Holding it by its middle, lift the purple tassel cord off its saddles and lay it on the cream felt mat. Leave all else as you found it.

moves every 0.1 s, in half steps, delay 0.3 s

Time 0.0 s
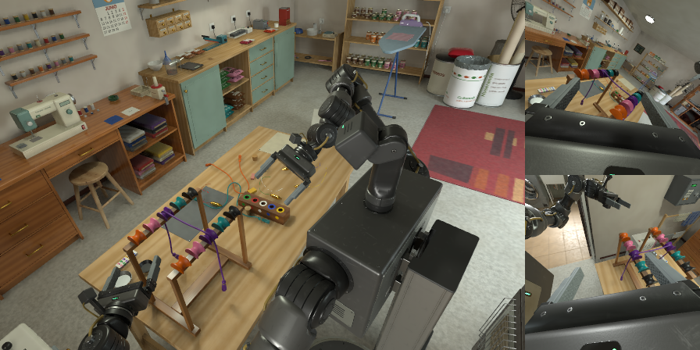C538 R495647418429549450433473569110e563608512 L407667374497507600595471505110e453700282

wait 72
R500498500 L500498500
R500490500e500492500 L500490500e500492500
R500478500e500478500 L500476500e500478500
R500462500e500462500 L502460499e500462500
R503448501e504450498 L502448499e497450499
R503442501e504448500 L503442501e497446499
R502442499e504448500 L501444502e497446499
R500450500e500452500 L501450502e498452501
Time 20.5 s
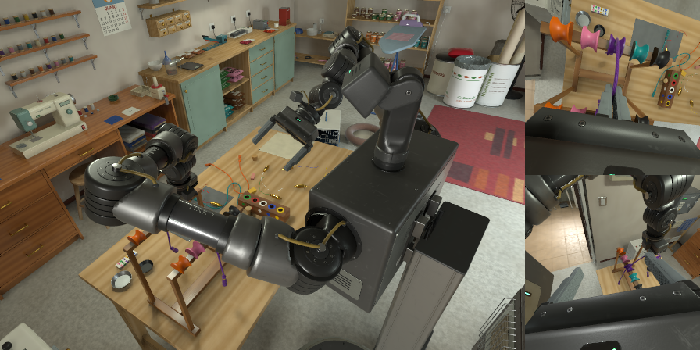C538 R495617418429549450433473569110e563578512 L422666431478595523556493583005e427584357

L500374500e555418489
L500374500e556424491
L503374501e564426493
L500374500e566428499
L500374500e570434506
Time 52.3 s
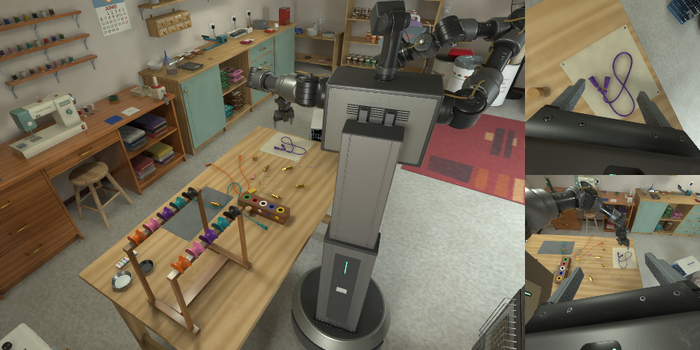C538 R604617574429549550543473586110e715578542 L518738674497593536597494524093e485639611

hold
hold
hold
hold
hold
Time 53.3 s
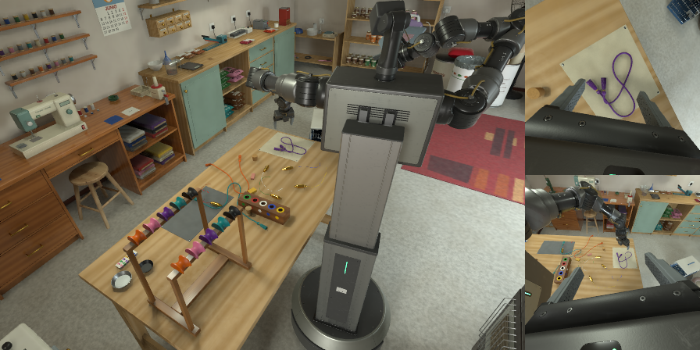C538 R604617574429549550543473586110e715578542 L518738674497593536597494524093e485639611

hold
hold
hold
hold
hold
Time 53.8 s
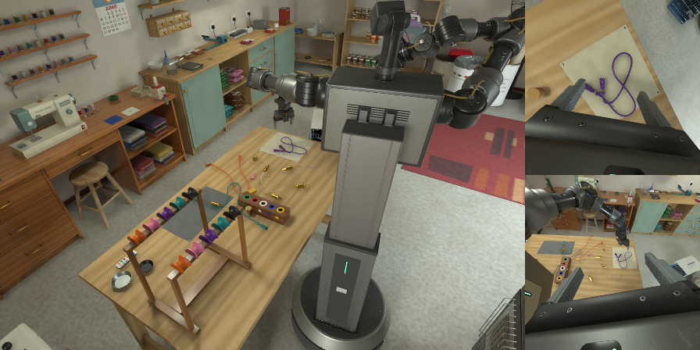C538 R604617574429549550543473586110e715578542 L518738674497593536597494524093e485639611

hold
hold
hold
hold
hold
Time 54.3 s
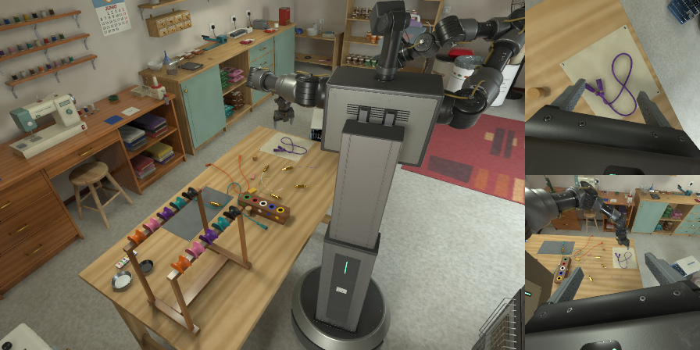C538 R604617574429549550543473586110e715578542 L518738674497593536597494524093e485639611

hold
hold
hold
hold
hold
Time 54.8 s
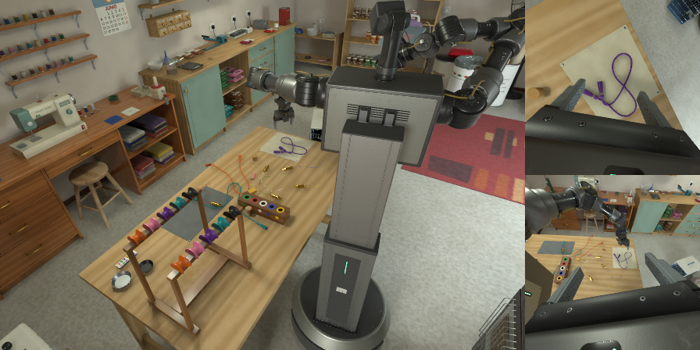C538 R604617574429549550543473586110e715578542 L518738674497593536597494524093e485639611

hold
hold
hold
hold
hold
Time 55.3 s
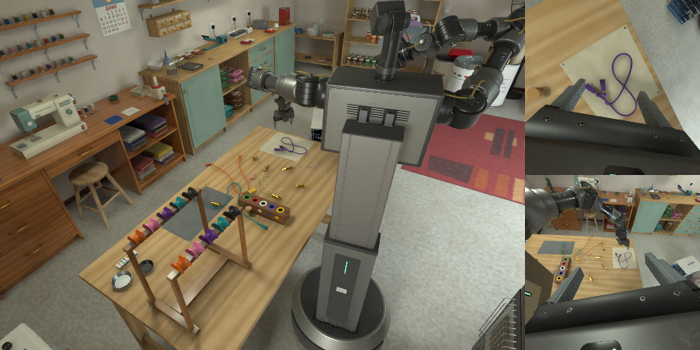C538 R604617574429549550543473586110e715578542 L518738674497593536597494524093e485639611

hold
hold
hold
hold
hold
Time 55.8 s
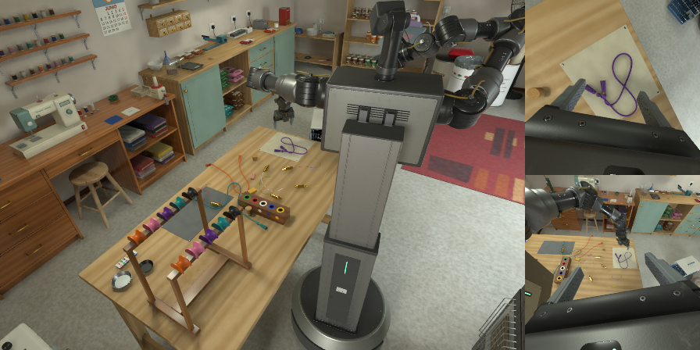C538 R604617574429549550543473586110e715578542 L518738674497593536597494524093e485639611

hold
hold
L501512506496492497460
L503524514493484495460
L508538525488476493460
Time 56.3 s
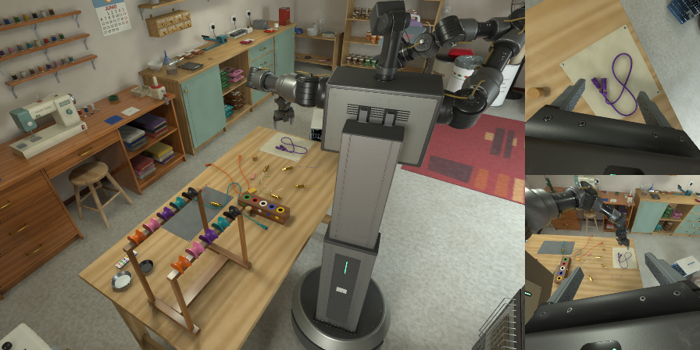C538 R604617574429549550543473586110e715578542 L518738674497593536597494524093e485639611

L509544531485470492460
L511548532485468492471
L510546529487468491500
L507542523488472493500
L505538520488476493500
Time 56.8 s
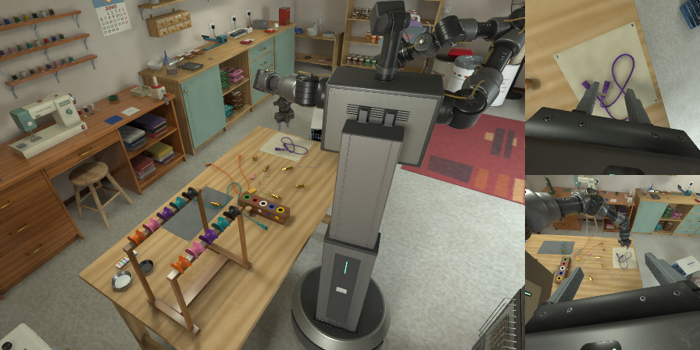C538 R604617574429550550543473586110e715578542 L520747680496596526590492543033e497646616

L503536516490480494500
L503532512493484495500
L499532507494486496500e585542501
L501522506495488498500e587542495
L501514506497492499500e569538491
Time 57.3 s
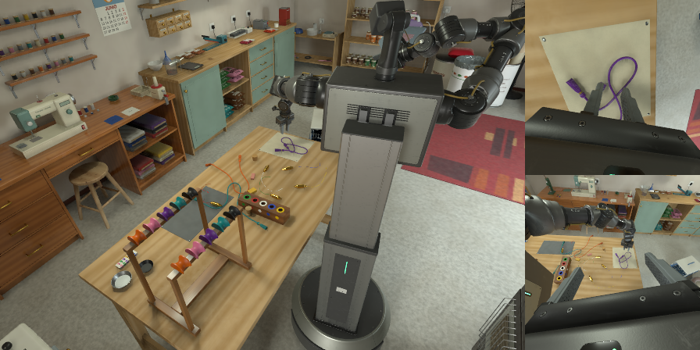C538 R604617574429550550543473586110e715578542 L521756684498599516579491560032e517656619

L503506505e544528490
L501504502500498500500
hold
hold
hold
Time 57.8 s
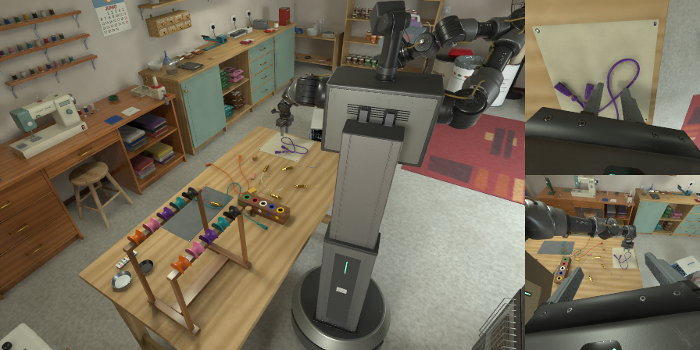C538 R604617574429549550543473586110e715578542 L521760685499599514576492565032e531663618

hold
hold
hold
hold
hold
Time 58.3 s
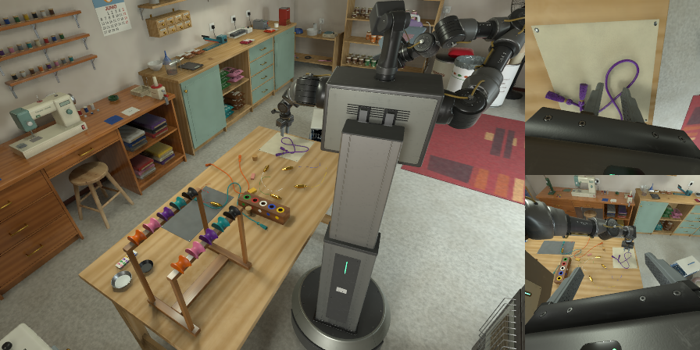C538 R604617574429550550543473586110e715578542 L521760685499599514575492565032e531663618

hold
hold
hold
hold
hold
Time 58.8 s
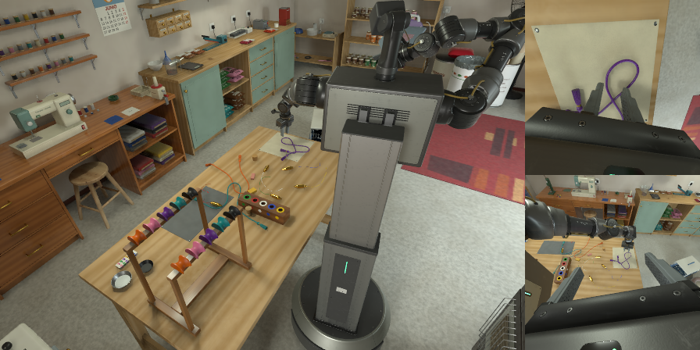C538 R604617574429550550543473586110e715578542 L521760685499599514575492565032e531663618

hold
hold
hold
L500500500
hold
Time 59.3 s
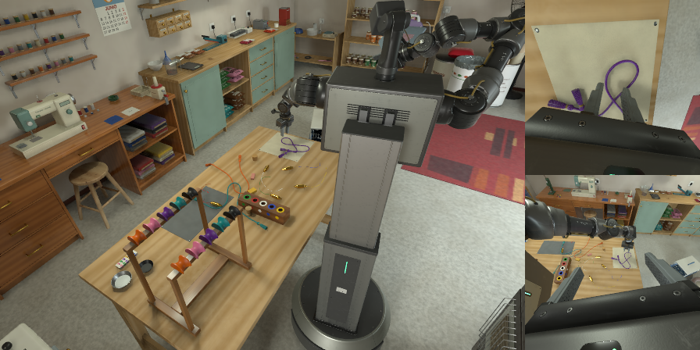C538 R604617574429549550543473586110e715578542 L521760685499599514575492565032e531663618

hold
hold
hold
hold
hold
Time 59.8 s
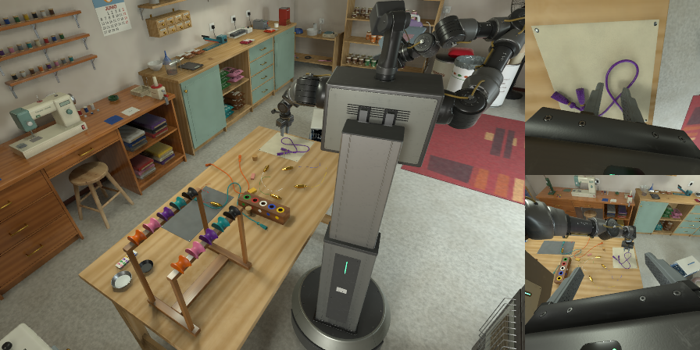C538 R604617574429549550543473586110e715578542 L521760685499599514575492565032e531663618

hold
hold
hold
hold
hold
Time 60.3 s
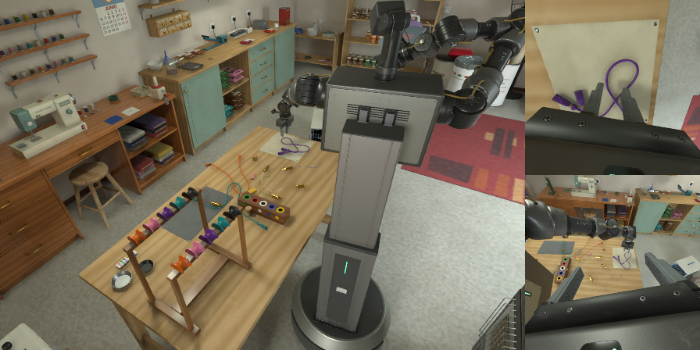C538 R604617574429549550543473586110e715578542 L521760685499599514575492565032e531663618

hold
hold
hold
hold
hold
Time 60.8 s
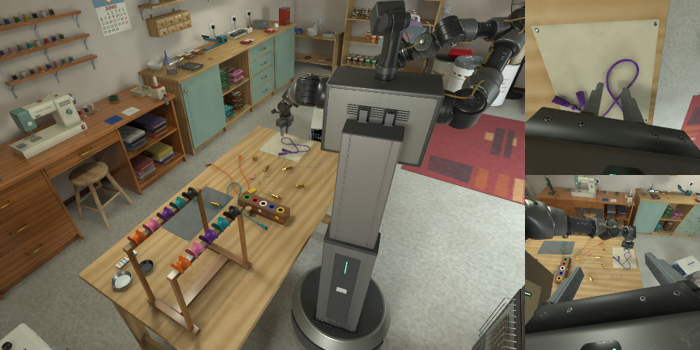C538 R604617574429549550543473586110e715578542 L521760685499599514575492565032e531663618

hold
hold
hold
hold
hold
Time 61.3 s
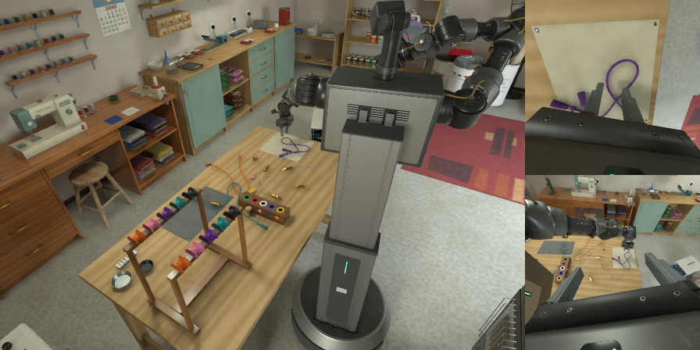C538 R604617574429549550543473586110e715578542 L521760685499599514575492565032e531663618

hold
hold
hold
hold
hold
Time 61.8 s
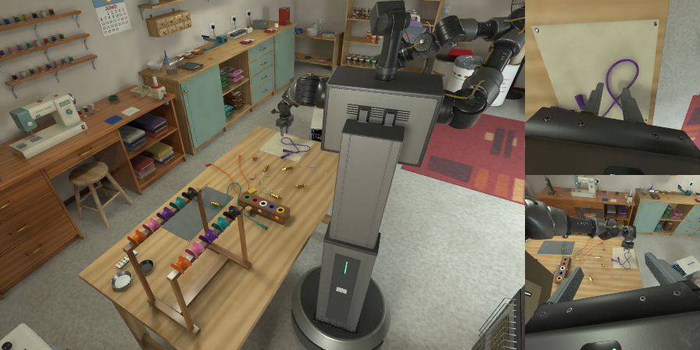C538 R604617574429549550543473586110e715578542 L521760685499599514575492565032e531663618

hold
L498508501
L498518501
L497530499
L499536498
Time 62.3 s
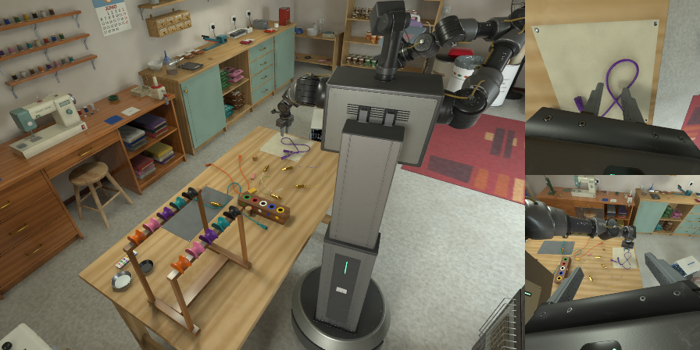C538 R604617574429549550543473586110e715578542 L521760685499599514575492565032e531664618

L500538496e488522488
L500528496e484508494
Le489498501
hold
hold
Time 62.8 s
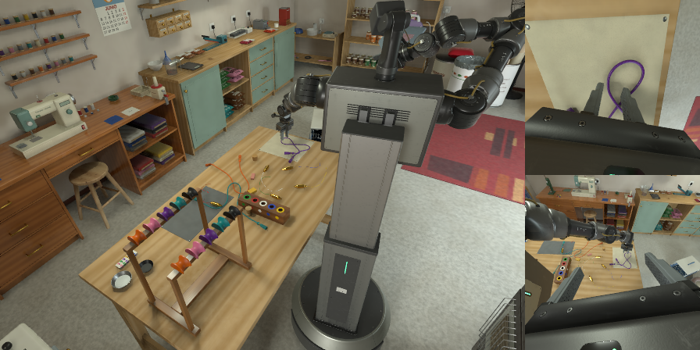C538 R604617574429550550543473586110e715578542 L521768685498599513575492565032e530669615

hold
hold
hold
hold
hold
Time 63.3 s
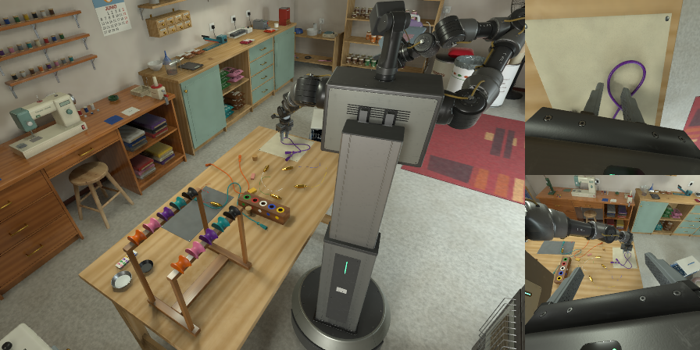C538 R604617574429549550543473586110e715578542 L521768685499599514575492565032e530669615

R500502500 L500498500
R500510500e500510500 Le489482514
R500518500e500518500 Le480470523
R500528500e500528500 Le471468527
R500532500e500532500 Le469472524
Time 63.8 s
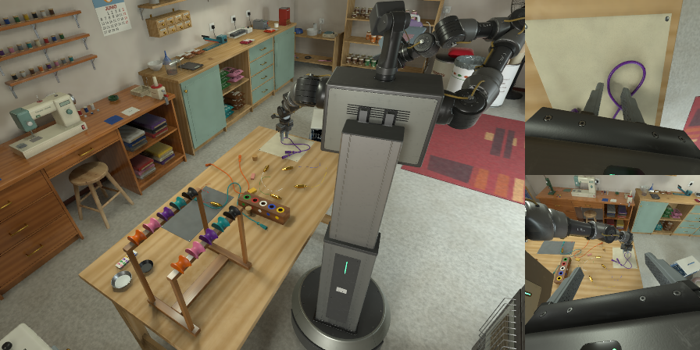C538 R604618574429549550543473586110e715579542 L521768685499599514575492565032e529668616

R499540498e500540500 Le468476520
R501542497e500542500 Le469482518
R502544499e500544500 Le469488515
R502544499e502546499 Le472492511
R500544500e500544500 Le476494510
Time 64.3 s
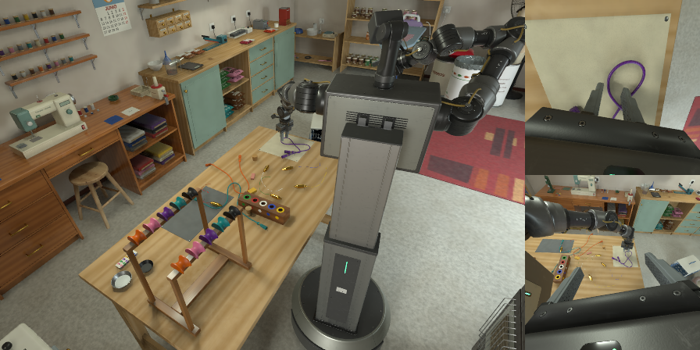C538 R604626574429550550543473586110e715587542 L521768685499599514575492565032e522662621

R500538500e500540500 Le479496508
R500532500e500532500 Le485500505
R500526500e500526500 L499500498e487502502
R499520498e500518500 Le492502502
hold
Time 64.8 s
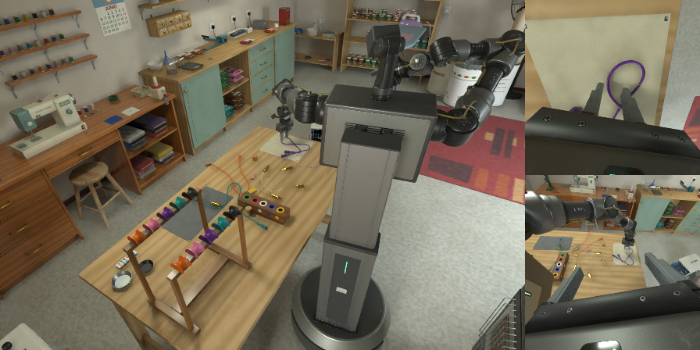C538 R604636574429550550543473586110e715597542 L521768685499599514575492565032e517661623

hold
R500500500 L500500500
hold
hold
hold
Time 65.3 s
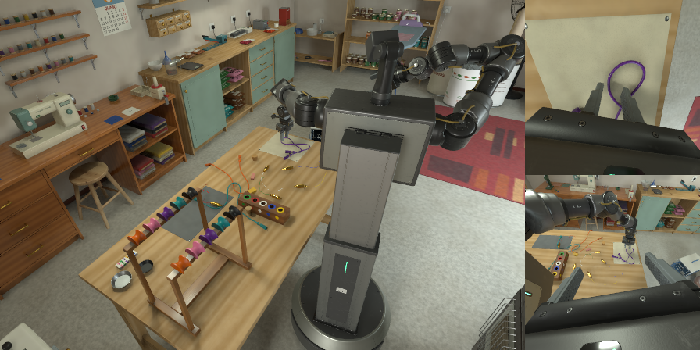C538 R604638574429549550543473586110e715599542 L521768685499599514575492565032e516661624

hold
hold
hold
hold
hold
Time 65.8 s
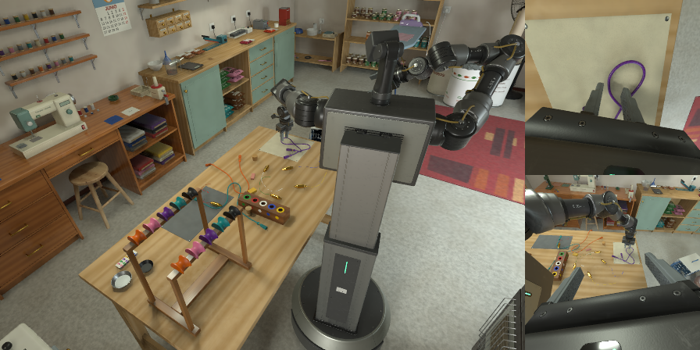C538 R604638574429549550543473586110e715599542 L521768685499599514575492565032e516661624

hold
hold
L500500500
hold
hold
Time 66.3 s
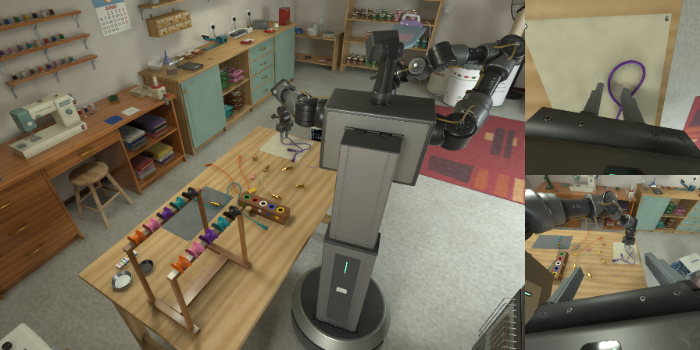C538 R604638574429550550543473586110e715599542 L521768685499599514575492565032e516661624

hold
L500504500
L500508500
L499516498
L499522498
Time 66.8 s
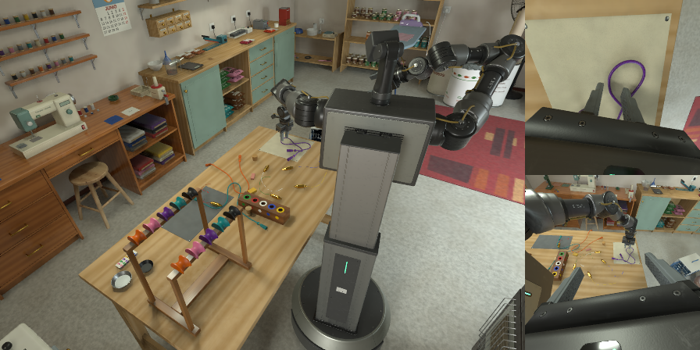C538 R604638574429549550543473586110e715599542 L521768685499599514575492565032e516661624

L499532498e506540490
L500536500e512548488
L496536497e513546489
L497526499e513534491
L497516499
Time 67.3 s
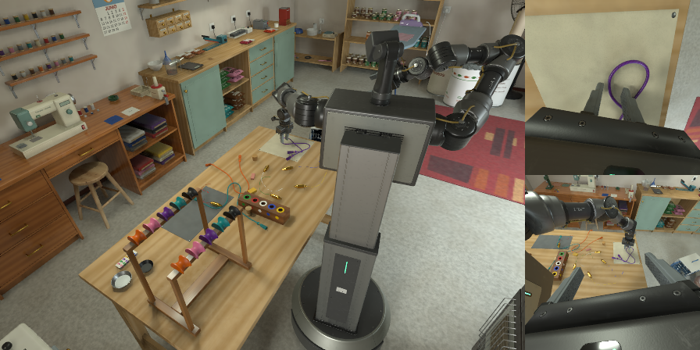C538 R604638574429550550543473586110e715599542 L521773685499599514575492565032e517665623

hold
hold
hold
hold
hold
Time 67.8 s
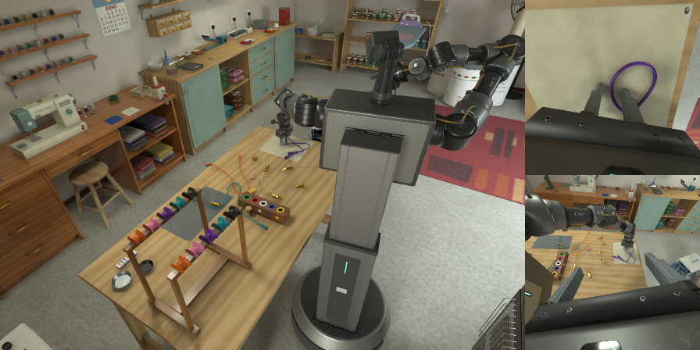C538 R604638574429549550543473586110e715599542 L520777684499599514575492565032e520673621

L500502500500500500468
hold
hold
hold
hold
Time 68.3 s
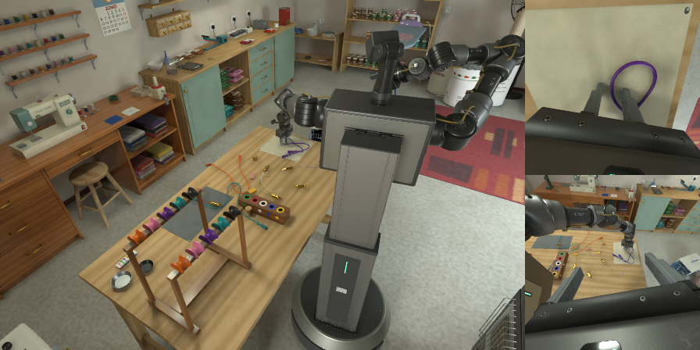C538 R604638574429549550543473586110e715599542 L520777684498599514575492565028e520673621

hold
hold
hold
hold
hold
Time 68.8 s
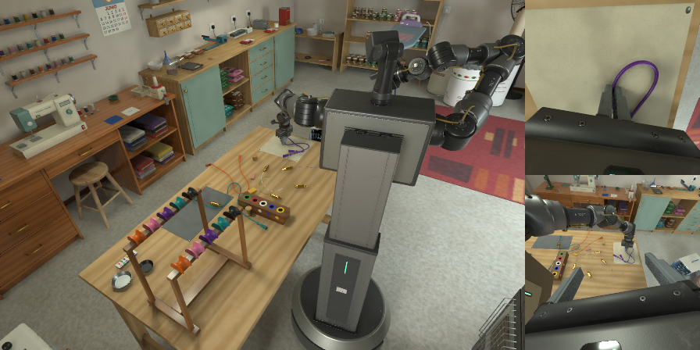C538 R604638574429549550543473586110e715599542 L520778684499599514575492565005e520673621

hold
hold
hold
hold
L502474499
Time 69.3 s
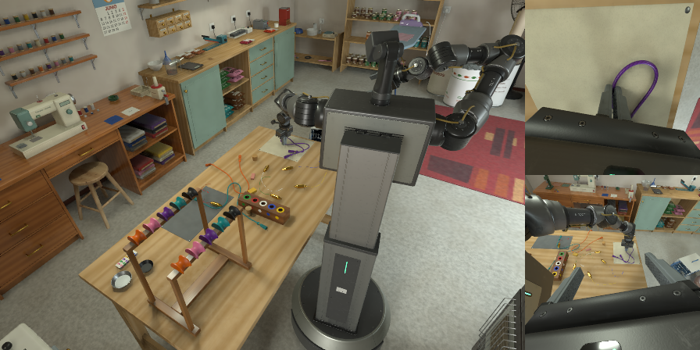C538 R604638574429549550543473586110e715599542 L520778684499599514575492565005e520673621

L505446497502502499500e455450504
L511410495503506501500e434422501
L516392488504512503500
L525382483506518504500
L532382480507520505500
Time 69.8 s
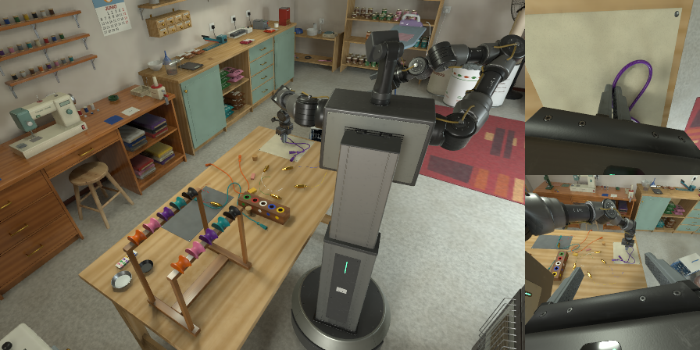C538 R604638574429549550543473586110e715599542 L521769684499599515576491564005e513665622

R502500499 L537386475507524505500
L541386475508526507500
L542388473510528506500
L543390474510528506500
L542388473510528506500e485428487
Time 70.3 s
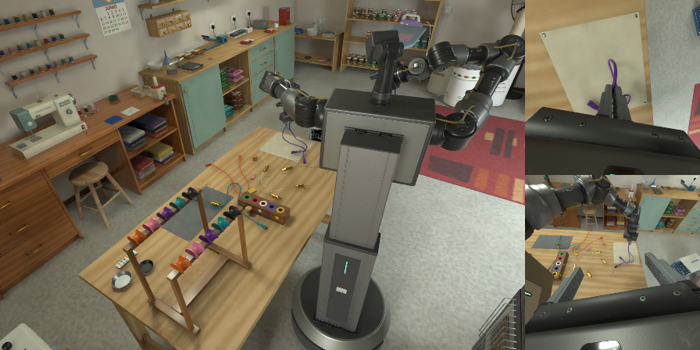C538 R604638574429549550543473586110e715600542 L528742680498598522586491550005e499645620

L542388473508526507500
L541388475508524507500
L540386476508524507500
L535386481507520505500e502436486
L528382484506518504500e505426482
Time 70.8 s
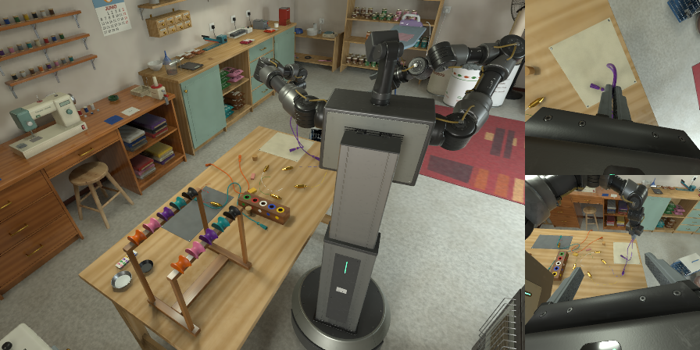C538 R604638574429549550543473586110e715599542 L538715673498595531596493529005e495628617

L519382489504512503500e506426479
L512380492e507430479
L506390495501502502500e510430475
L502400499e515434477
L500418500e514444478
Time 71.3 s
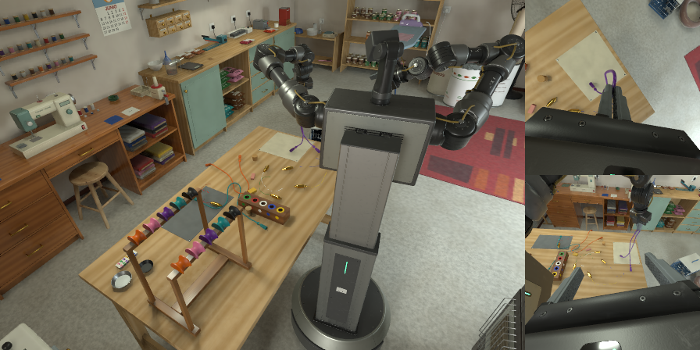C538 R604638574429549550543473586110e715599542 L544688670500594535599494516005e495612612

L500432500e511456481
L500450500e511466486
L500464500
L500480500
hold
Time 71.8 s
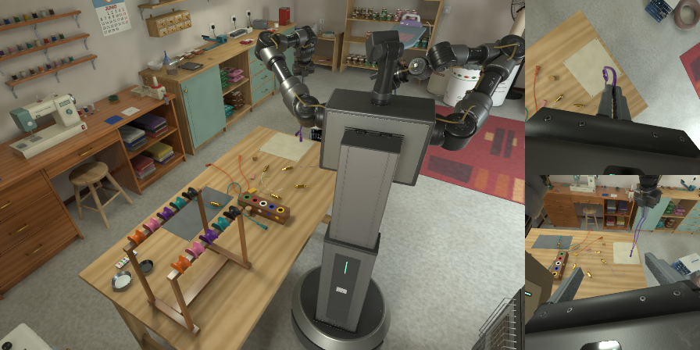C538 R604638574429549550543473586110e715599542 L544669670499593536599495515005e498600607

hold
hold
hold
hold
hold
